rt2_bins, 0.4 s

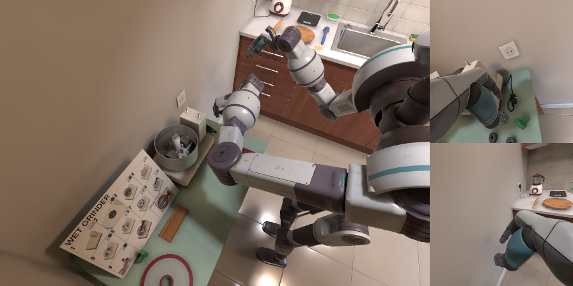R 547 -587 368, 63 10 -77, 17 -99 1, 17, tips 21 32 153, 23 84 155, 8 55 93. L 583 -287 159, 0 0 -100, -94 -34 0, 24, tips 21 -27 154, 23 -88 155, 9 -54 93. Base. Camera 384 512 1030, 16 -56 -81, -94 -34 4

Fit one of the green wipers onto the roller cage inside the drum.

0 128 128 128 128 128 128 219 128 128 128 128 128 128 128 128 128 108 128 100 127 128 135 204 128 128 128 128 128 128 128 128 128 128 128 128
